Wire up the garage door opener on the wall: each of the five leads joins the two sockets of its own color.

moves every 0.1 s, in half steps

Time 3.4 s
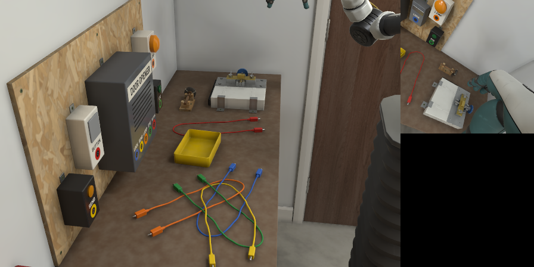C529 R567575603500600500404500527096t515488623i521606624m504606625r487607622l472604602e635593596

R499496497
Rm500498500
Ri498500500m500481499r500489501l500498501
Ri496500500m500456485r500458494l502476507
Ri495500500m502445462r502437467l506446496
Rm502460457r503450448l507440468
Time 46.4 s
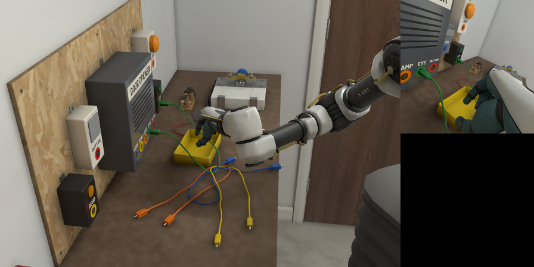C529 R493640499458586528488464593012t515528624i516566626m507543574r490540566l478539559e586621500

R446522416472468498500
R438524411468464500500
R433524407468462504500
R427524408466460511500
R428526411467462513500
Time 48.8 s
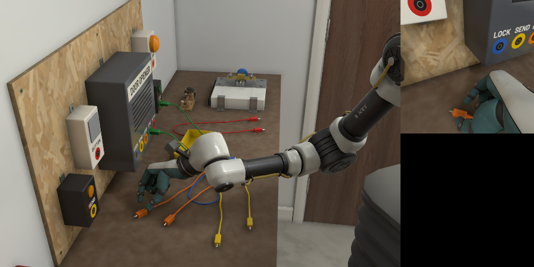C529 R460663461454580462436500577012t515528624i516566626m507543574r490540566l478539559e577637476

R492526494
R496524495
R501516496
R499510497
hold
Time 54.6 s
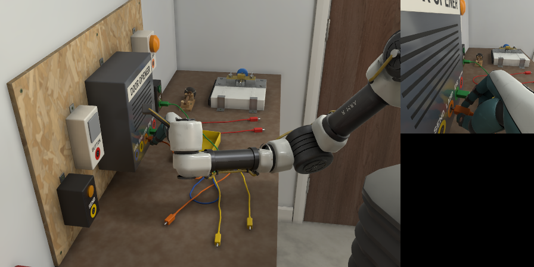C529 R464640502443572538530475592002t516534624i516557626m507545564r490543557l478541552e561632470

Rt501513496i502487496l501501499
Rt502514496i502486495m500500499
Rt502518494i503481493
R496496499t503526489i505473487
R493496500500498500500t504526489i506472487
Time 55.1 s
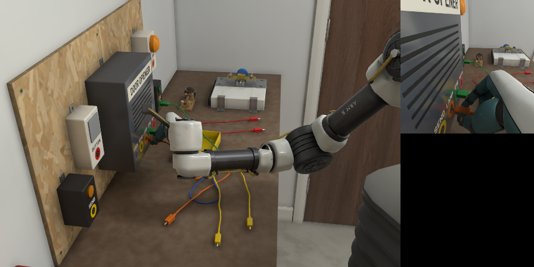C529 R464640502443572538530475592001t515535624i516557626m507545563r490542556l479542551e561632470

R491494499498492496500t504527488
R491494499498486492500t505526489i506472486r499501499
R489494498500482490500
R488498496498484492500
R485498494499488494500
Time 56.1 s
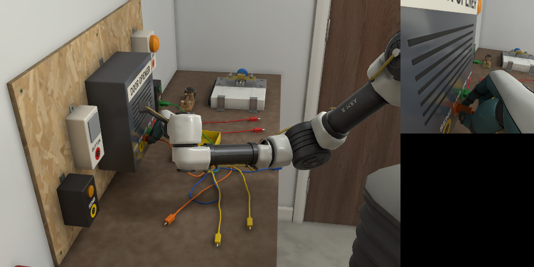C529 R461640502445577532517474595000t514538623i515560626m507545563r489543556l478542551e560631472

R482500490t504523490i506468485
hold
hold
hold
hold
R492500490t503511496i503482494
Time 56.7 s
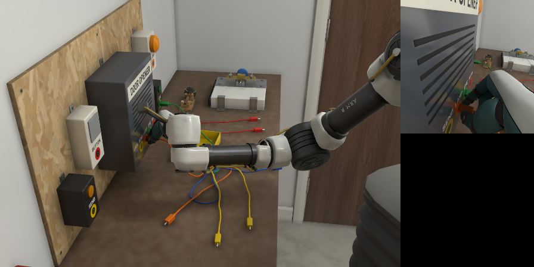C529 R461640502445577532518473595000t511539622i515561627m507545563r489543556l478542551e559631471

R498500489t501500500i500499500
R501502488t500497500i500501500
R508498488t500495500i500502499
R521484483t500490501i500504498m500500502r500499502l500499501
R536466476498498496500t502492501i500501497m500497504r501496503l501497503
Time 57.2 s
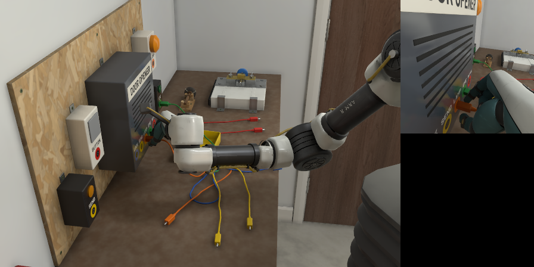C529 R463639499444577531516474595010t512533623i514570626m507545564r490542557l478541551e562632472

R538458473494486484500t503494501i501498497m500500505r500499505l500499504
R532460471492472470500t503497501i501497499m499500506r500499503l500499503
R519474469488456458500m499500506r500501505l500501504
R508486467486446449500t501499501i500498501m500500505l501499504
R506494463488438450500m500499503l501499504
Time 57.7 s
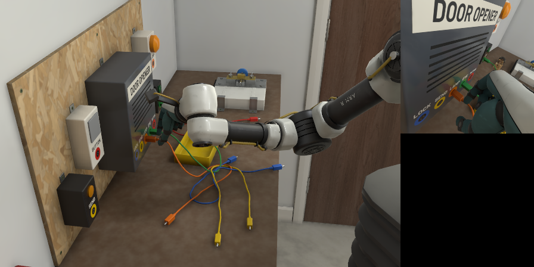C529 R469634491465593508478483596012t515528624i515567625m506543572r490541564l479540558e563627482

R508498457490434452500m500500502r500500502
R511502452492430455500
R514504449493428461500r500499501
R516506448495426465500r500499501
R520506446496426468500
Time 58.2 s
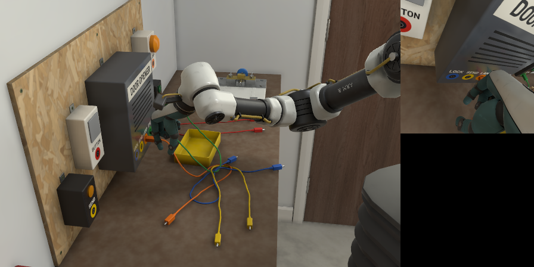C529 R473635479500600492425505566012t515528624i515566625m506543574r490540566l479539559e563617493

R525506447496424471500
R530508446497422473500
R535510446497422476500
R539510447498420479500
R544510447496420481500
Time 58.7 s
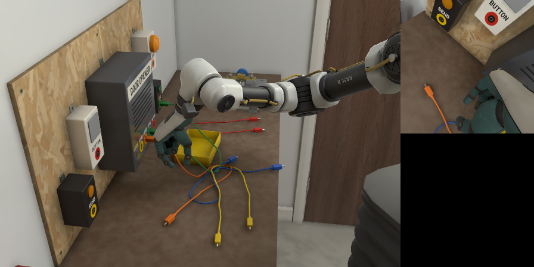C529 R483638467525597500403525505012t515528624i515566625m506543574r490540566l479539560e563610500

R548512448497420483500
R552512449496420485500
R557512449495420487500
R562510448494422488500
R566510451494424488500
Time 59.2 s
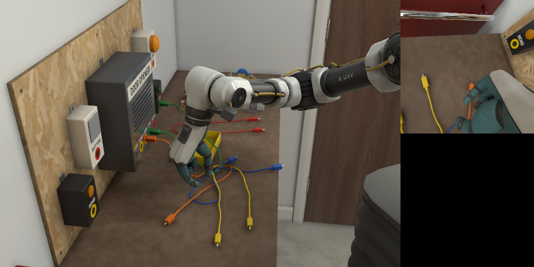C529 R497642455531594516425534443012t515528624i515566625m506543574r490540566l479539560e565608503

R562504456494434491500
R553500461493448493500
R534498475495470497500
R515498489498488499500
hold
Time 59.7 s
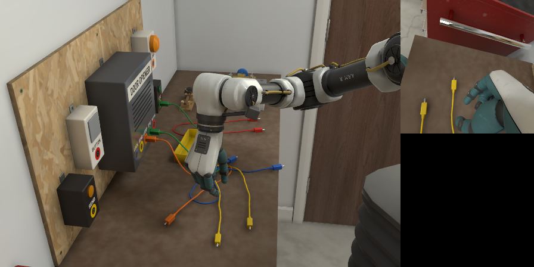C529 R506642449528593522448535422012t515528624i515566625m506543574r490540566l479539560e566608503

hold
hold
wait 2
B499498501
B497496502
B495492503
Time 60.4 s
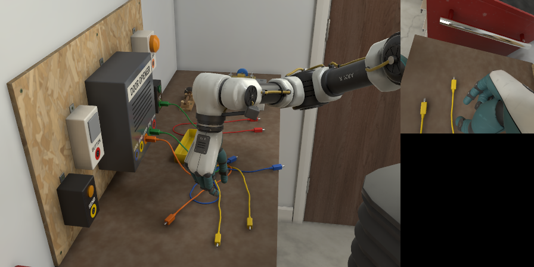C529 R506642450529593523448535422012t515528624i515566625m506543574r490540566l479539560e566608504

B493489504
B490485506
B488482508
B487479509
R501496498 B485477510
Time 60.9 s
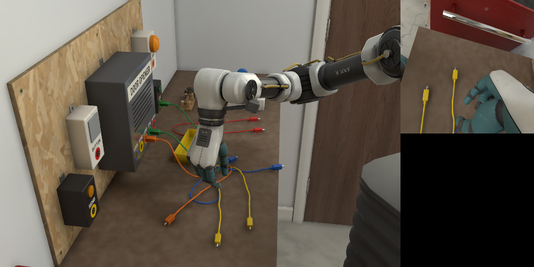C529 R507642458528593523450535421012t515528624i515566625m506543574r490540566l479539560e566608512

B483474511
B481471512
B480469512
B479468513
B478466514
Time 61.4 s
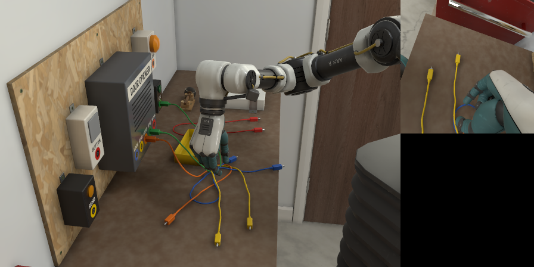C529 R508642471527593524454535418012t515528624i515566625m506543574r490540566l479539560e564608528

B477464515
B477463515
B476462516
B475461516
B475461516
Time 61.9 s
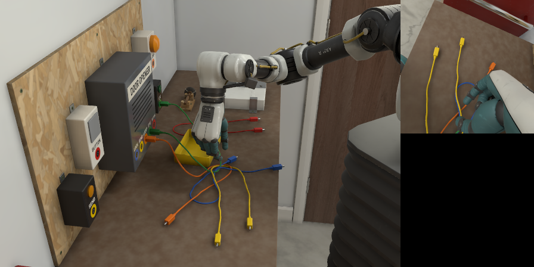C529 R509642488525593526459535416012t515528624i515566625m506543574r490540566l479539560e562608548

B476462516
B476462516
B476463516
B477463515
B478465514
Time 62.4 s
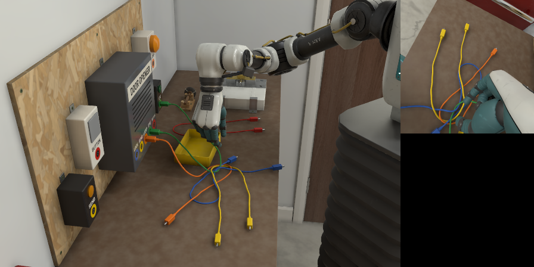C529 R509642505524593527464535414012t515528624i515566625m506543574r490540566l479539560e558608567

B478466514
B479468514
B481470513
B483473511
B484475510
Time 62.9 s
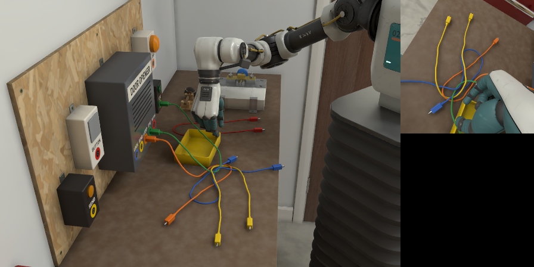C529 R508642518522593528468535412012t515528624i515566625m506543574r490540566l479539560e554608583

B485477509
B487480508
B489484507
B491487506
B493490504
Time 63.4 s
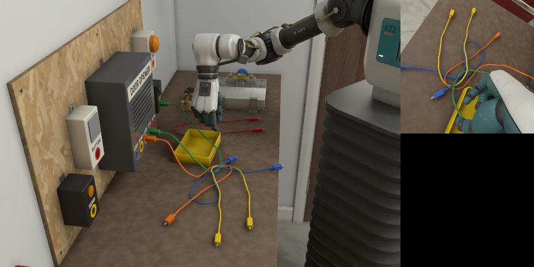C529 R507642526522593529470535411012t515528624i515566625m506543574r490540566l479539560e551608593

B496493503
B498496502
hold
hold
hold
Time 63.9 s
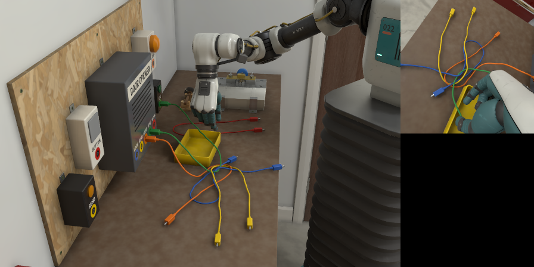C529 R507642527522593529470535411012t515528624i515566625m506543574r490540566l479539560e550608595

hold
hold
R504504498498486499500
R509512494494472498500
R513520492489458498500
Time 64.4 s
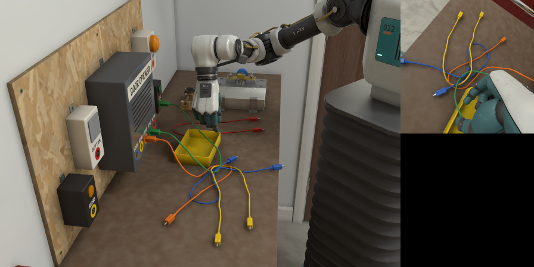C529 R508644527519594529482532407012t515528624i515566625m506543574r490540566l479539560e551609594

R516524491487450498500
R516528487484442499500
R519530484480436498500
R519530479476434500500
R520526478472436502500
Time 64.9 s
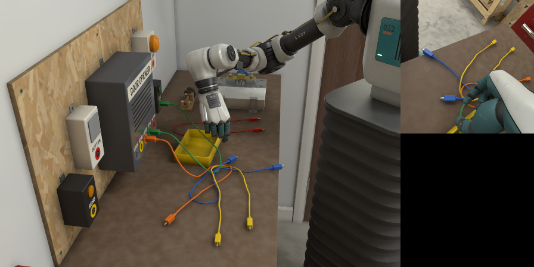C529 R511652523506598519532516407012t515528624i515566625m506543574r490540566l479539560e553615590

R520524475471442504500
R516520477473452503500
R514514480478462504500
R510508485483472503500
R507502490490484500500
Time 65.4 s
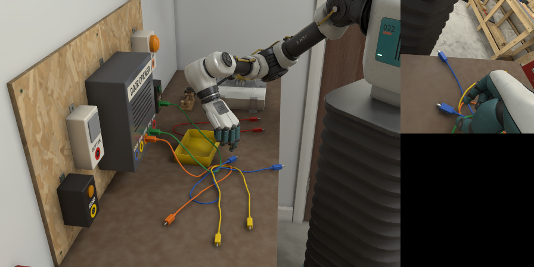C529 R514656518500600501562501422012t515528624i515566625m506543574r490540566l479539560e554620586

hold
R501498498
hold
hold
R504504501500498500500
R511512502500494500500
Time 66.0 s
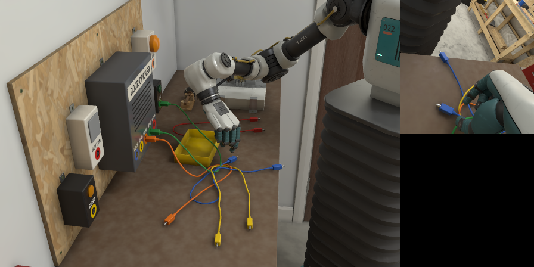C529 R515657518500600500564500423012t515528624i515566625m506543574r490540566l479539560e555621586

R512522504500492500500
R512526504500490500500
R509528504502490501500
R509528501502492501500
R504526501
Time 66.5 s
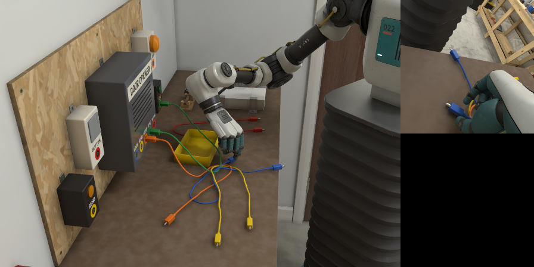C529 R517665519500600500569500428012t515528624i515566625m506543574r490540566l479539560e558625583

R504524501
R503518499
R502512497
R501504498
hold
hold
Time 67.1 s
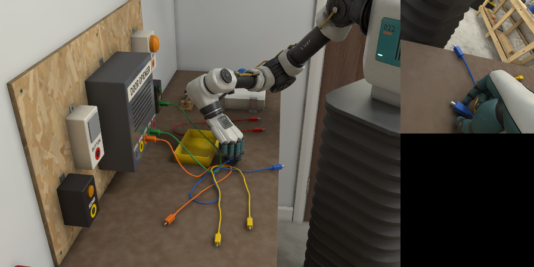C529 R517668519500600500569500428012t515528624i515566625m506543574r490540566l479539560e560627581

Rt500505500i500495500
hold
Rt500505500i500494500
Rt500504500i501494500
Rt500504500i501494500
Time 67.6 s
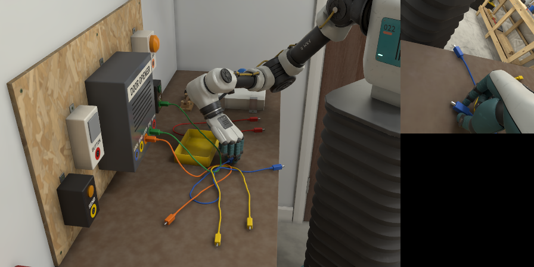C529 R517668519500600500569500428003t515534625i516561626m506543574r490540566l479539560e560627582

Rt500504500i501493500
Rt500501500i500496499
Rt500505498i501492497m500500499r500500499l500500499
Rt501510496i502488495m500500497r500500497l500500497
Rt501513496i502487496l501500497
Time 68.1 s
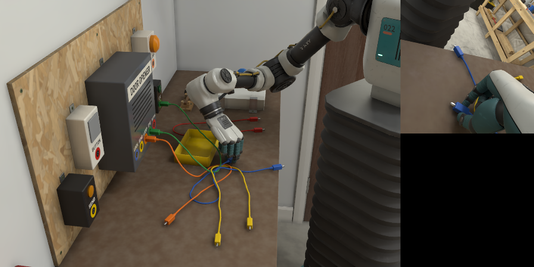C529 R517668519500600500569500428001t515535624i516558626m506544572r490540564l479539558e560627582

Rt501512496i502488496m500500497r500500497
Rm500500497r500500497l501501498
Rm500500497l500500498
Rm500500497r500500497l500500498
Rm500500497l500500498
R501498498500502500500m500500497r500501497l500501498
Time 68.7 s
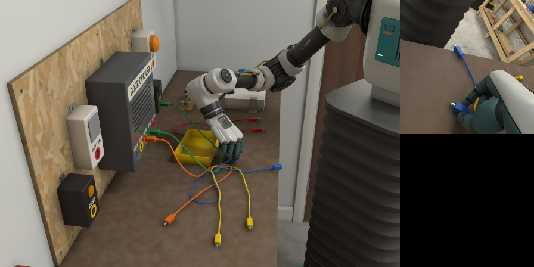C529 R517668519500600500569500428001t515535624i516558626m506544567r490540559l479539554e560627582

R504492498500512500500
R507484497500526500500m500500497l500501498
R512482496500542500500m500501498r499501498
R516484494499556502500
R522488493499568502500
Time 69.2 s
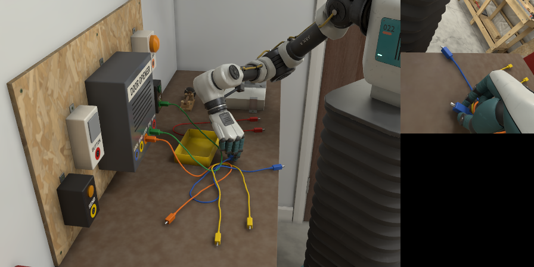C529 R519666518500600500548500412001t515535624i516558626m506545564r490541556l478541551e561620592

R526492491500574500500t502511496m500501499r500502499l500501499
R524498490500570500500
R520502489499558502500
R517508490499542502500
R515514493500528500500
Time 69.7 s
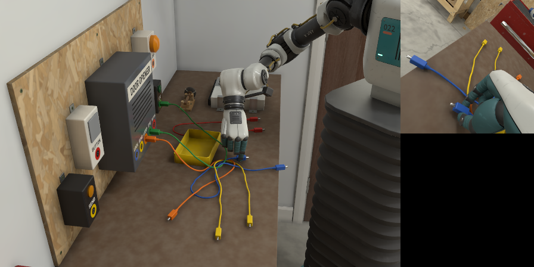C529 R524666517500600500497500400002t515535624i516558626m506546563r490543556l478542551e570612605

R509510494500514500500
hold
hold
R501500498500500500500
hold
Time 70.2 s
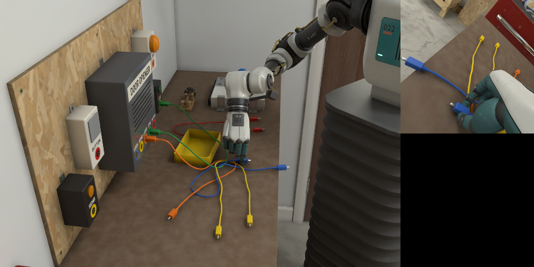C529 R525668517500600500491500400002t515535624i516558626m506546563r490543556l478542550e573615604

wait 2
Rt501506498i500494498
Rt501500500i500499500
Rt500498500i500502500
Rt500496500i500504500
Rt500493500i499508499m500500502r500499502l500499501
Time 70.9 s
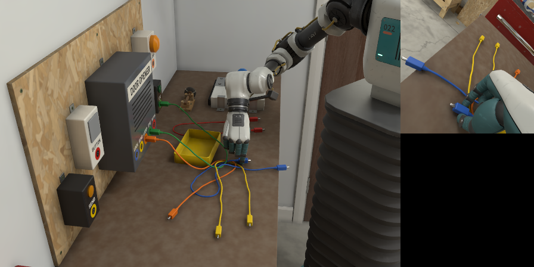C529 R525668517500600500491500400006t515532624i516560626m506546563r490543556l478542550e573615604

Rm500498506r500496504l501498505
Rt500497500i499504500m500499504r500499505l500499504
Rm500499506r500499503l501498504
Rm500501504r500501505l501499504
Rl501499504
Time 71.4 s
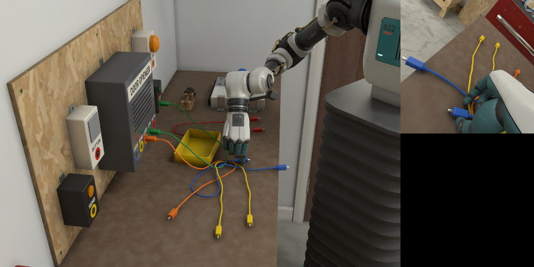C529 R525668517500600500491500400013t515527624i515567626m507544570r490541562l479539556e573615604

R501496496m500500502
R501490496m500500502r500500502
R499476497l500500501
R498460499m499500502r500499501
R495450497504502491500r500499501
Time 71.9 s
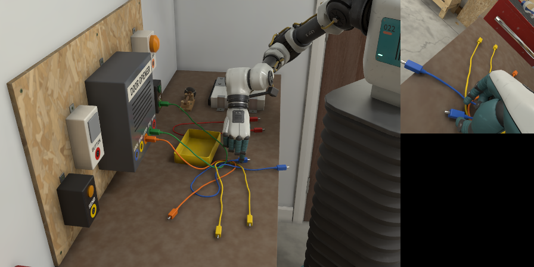C529 R525664517500600500491500400013t515527624i515567626m506544573r490541565l479539560e569609607

R486450495509506477500
R475464495511508459500m500499501
R466484496508506442500
R467500494498498436500
R471506497490488437500
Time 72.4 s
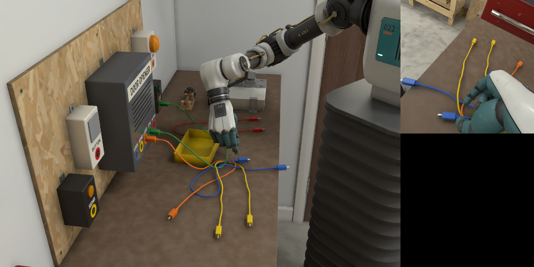C529 R520657517535593505489509401013t515527624i515567626m506543574r490540566l479539560e558613597

R475504497485484451500
R481498499483484464500
R488496499489490478500
hold
R501496498499498497500
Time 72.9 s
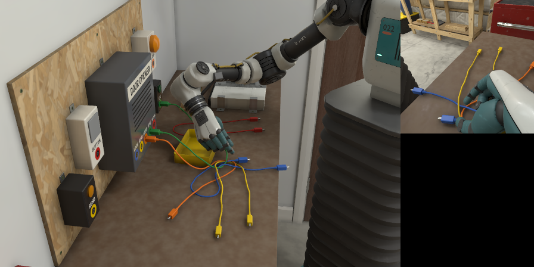C529 R516657516560580500501500400013t515527624i515567626m506543574r490540566l479539560e552621583

R503496499
hold
R503500499
R512506501500494500500
R523512501500488500500
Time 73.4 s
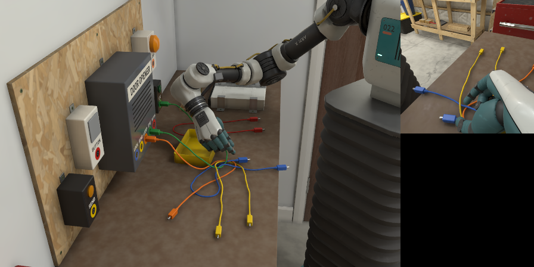C529 R518658517560580502504500400013t515527624i515567626m506543574r490540566l479539560e552622582

R529520503500482500500
R529524503502480501500
R523528501502480501500
R517530500500484500500
R512526501500490500500
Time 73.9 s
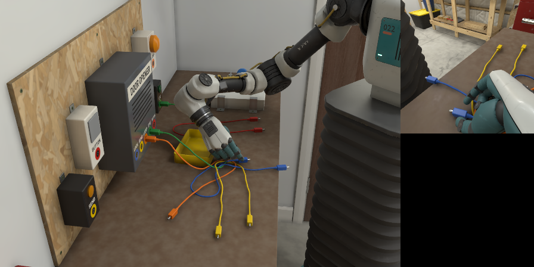C529 R523665518559580511519500402013t515527624i515567626m506543574r490540566l479539560e555627577

R507522500
R504516501
R503512499
hold
hold
hold
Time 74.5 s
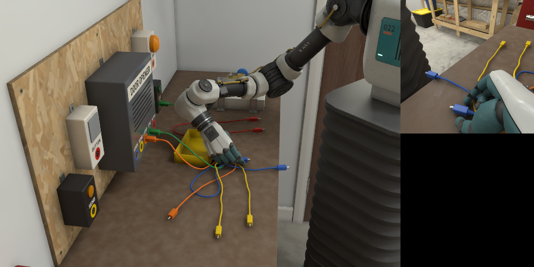C529 R524668518559580512520500402013t515527624i515566626m506543574r490540566l479539560e557629575

Rt500504500i500494500
hold
Rt500504500
Rt500503500i501493499
Rt500503500i501493499
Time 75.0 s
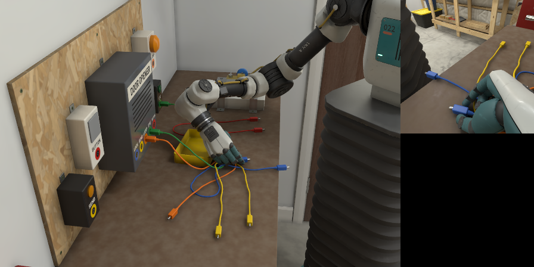C529 R524669518559580512520500402004t516532624i516559625m506543574r490540566l479539560e557629575

Rt500503500i501494500
R503500499t499500500i500499500
Rt500505499i501494498m500500499r500500499l500500499
Rt500510497i502489496m500500497r500500497l501500497
Rt500513497i502488496
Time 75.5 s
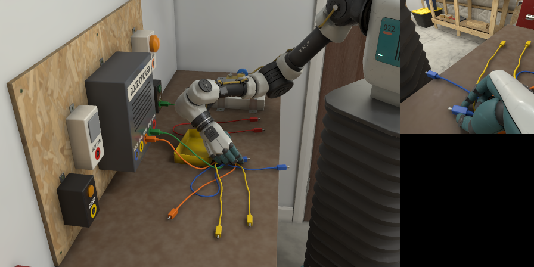C529 R524669518559580512520500402002t516533624i517556625m506543572r490540564l479539558e557629575

Rm500500497r500500497l501501497
Rm500500497r500500497l501500497
Ri501488496m500500497r500500497l500500498
Rt500512496m500500497r500500497l500500498
hold
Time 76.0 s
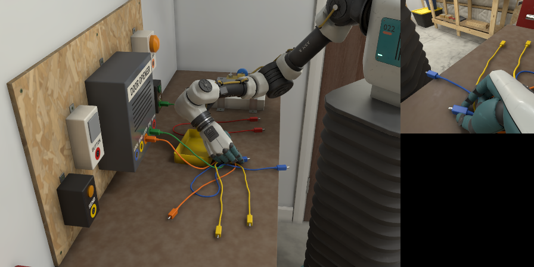C529 R524669518559580512520500402002t516533624i516556626m506543568r490540559l479539554e557629575

Ri502487495m500500497r500501497l500501498
R504496498t501516495i503484494m500500497l500501498
R504486498m500500497
R501470498t501517495i503484494m500501497r499501499l500501499
R498452499t500512497i501488496r499501499l500501499
R493434500503506499500t500508498i501492497
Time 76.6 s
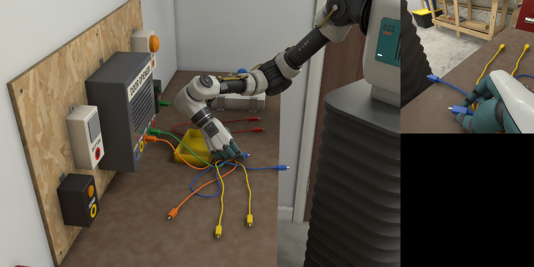C529 R524664518559580512520500402002t516534625i516556626m506544563r490541557l478541552e556627577

R487418501508518498500r500501499
R481410504518534495500m500500501r500501500
R474410506527550492500l500500501
R471420507533562491500t501510497i501490497
R469434506535566492500t501511497i501488496m500500499
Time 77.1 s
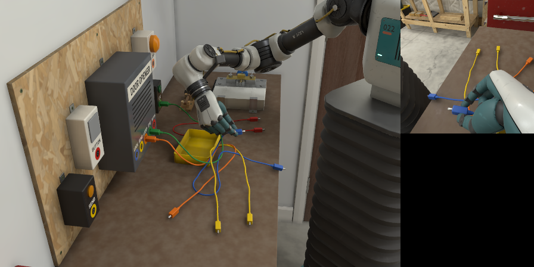C529 R518644519565576506488517402002t515534625i517557626m506545564r490542557l478541552e549611591

R471448507535566492500t502513496i502486495r500501499l500500499
R469456506535566492500t502514495i502485494
R469466506536566491500t502516495i503483494
R469474506536566491500t502511497i502488496
R468480507536566491500t501508498i501492497
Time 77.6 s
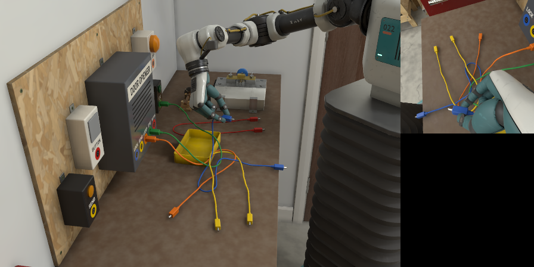C529 R510634520569572490442546432002t515534624i516556626m506545563r490543556l478541551e547595601

R468484507535564492500m500500501l501500501
R467486506535564492500r500500501
R467486506535564492500t502508498
R467482506532558493500t502509497i502491497
R469476506528548495500t502511497i502489497
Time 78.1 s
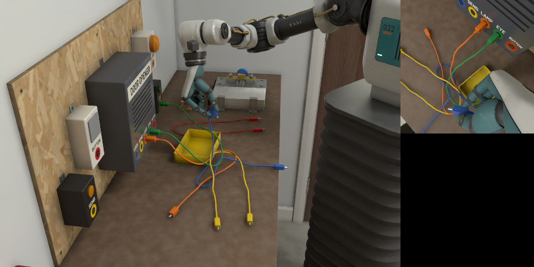C529 R502630522564572474423563486002t515533625i516557626m506545564r490543557l478541552e545601595

R479478502519534496500t502512496i502488496m500500499r500500499l500500499
R490486500t502513496i502486495
R498494499504504498500t502512496i502487495
Rt501508498i501491497
R504496498
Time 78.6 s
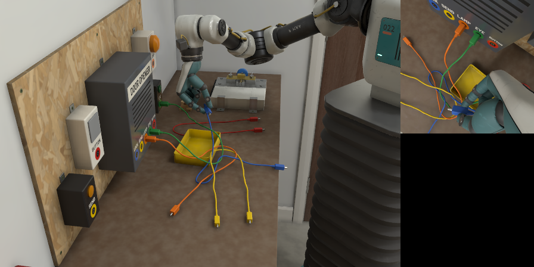C529 R498628522561573471424565504002t515533624i516556626m506545563r490543556l478541551e543606588

Ri501492497m500500501r500500501l501500501 B501501499
B505506490
B513516473
B523526456
B530533444
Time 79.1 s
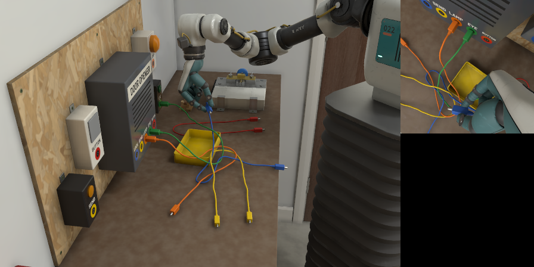C529 R500628525559573466424565509002t515533624i516557626m506545564r490543557l479541552e548607586

B533536439
B531534441
B525527452
B516518468
B506507487
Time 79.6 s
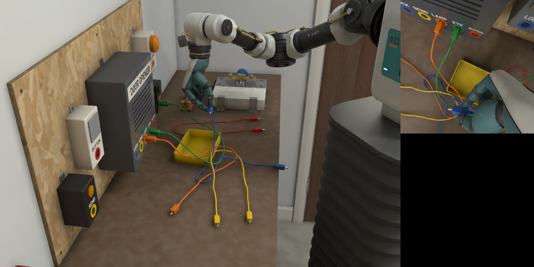C529 R500628525552573456428565523002t515533624i516557626m506545564r490543557l479541552e561606580

hold
hold
hold
hold
hold
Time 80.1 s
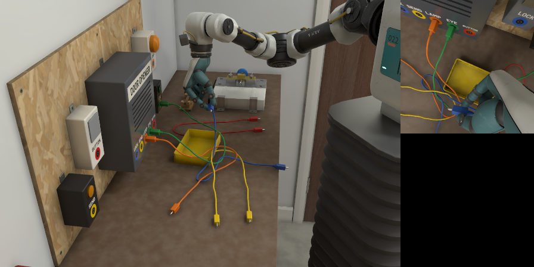C529 R501628528552573456427565523002t515533624i516557626m506545564r490543557l479541552e561606580

hold
hold
hold
hold
hold
